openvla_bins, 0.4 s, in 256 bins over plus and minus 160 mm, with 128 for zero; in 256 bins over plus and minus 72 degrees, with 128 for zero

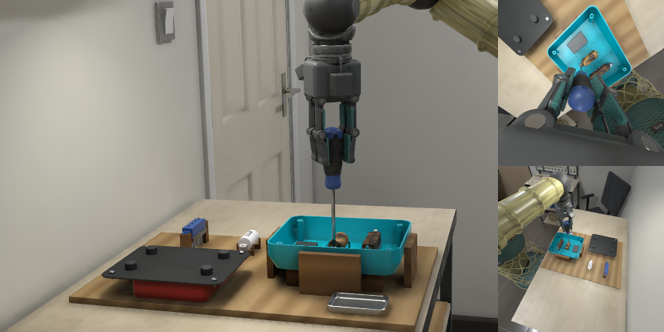R 137 -25 1322, 3 98 21, 96 -9 27, 31. Base. Camera 1339, -4 -98 -20

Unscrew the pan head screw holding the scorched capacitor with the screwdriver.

127 128 128 124 47 111 0 128 128 128
